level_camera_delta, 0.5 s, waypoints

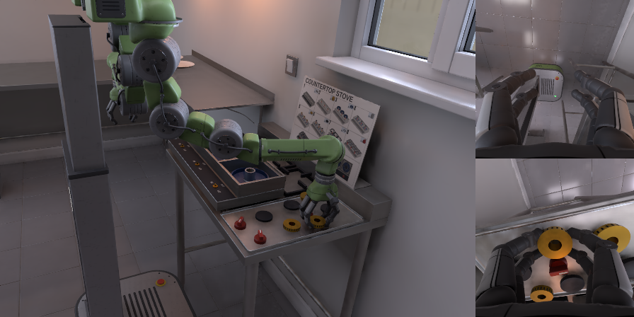R 293 706 1037, -1 100 0, -97 -1 -26, 37, tips 19 -26 146, 18 28 146, -18 27 146, -18 -27 146. L -480 607 1622, 0 100 0, 87 0 49, 60, tips 18 38 147, 18 -38 146, -18 -38 146, -18 38 146. Base. Camera 728, 2 43 90, 100 -5 0

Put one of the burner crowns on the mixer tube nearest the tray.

R500488501500500500485t499516495i500475492m500477492r500524492 L500500500500500500501t500500500i500499501m500499501r500501501 B500500500
